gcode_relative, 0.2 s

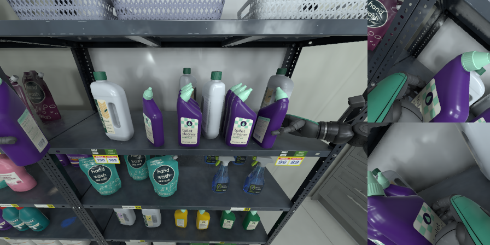R 498 -306 76, 1 97 -25, 100 -1 1, 78, tips 15 1 125, 21 94 126, 4 94 125, -13 93 122, -27 89 109. L 333 395 151, 55 -79 -26, -82 -57 1, 78, tips 15 1 125, 20 -92 126, 3 -93 125, -13 -93 121, -28 -92 108. Base. Camera 93 2 299, 89 1 -46, 1 -100 0

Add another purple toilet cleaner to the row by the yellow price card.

T1 G91 G1 X0.0 Y0.0 Z0.0 A0.0 B0.0 C0.0 S63.4
T1 M100 (ring) 0.8 -1.8 -0.1
T2 G91 G1 X0.0 Y0.0 Z0.0 A0.0 B0.0 C0.0 S63.7
